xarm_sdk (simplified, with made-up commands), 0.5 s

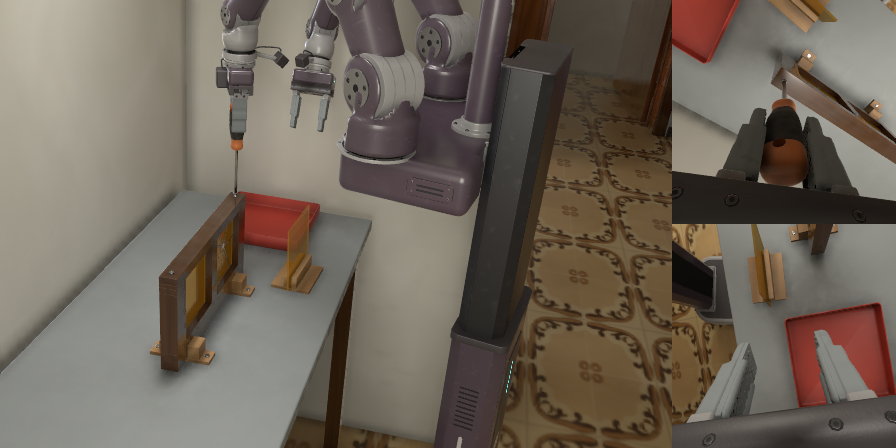R 390 -271 312, -8 42 -90, 98 19 0, 54. L 441 -34 373, 0 0 -100, -57 82 0, 33. Base. Camera -326 1354 928, 32 -84 -44, -92 -39 8
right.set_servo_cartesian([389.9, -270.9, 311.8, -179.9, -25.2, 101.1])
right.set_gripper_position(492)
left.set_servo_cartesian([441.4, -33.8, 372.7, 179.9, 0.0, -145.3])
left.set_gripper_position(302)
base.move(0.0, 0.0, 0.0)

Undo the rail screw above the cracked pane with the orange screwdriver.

right.set_servo_cartesian([389.8, -270.7, 311.8, -179.9, -25.2, 101.0])
left.set_servo_cartesian([443.1, -32.4, 370.8, 179.9, -0.1, -88.9])
left.set_gripper_position(0)
base.move(0.1, -0.1, 0.0)
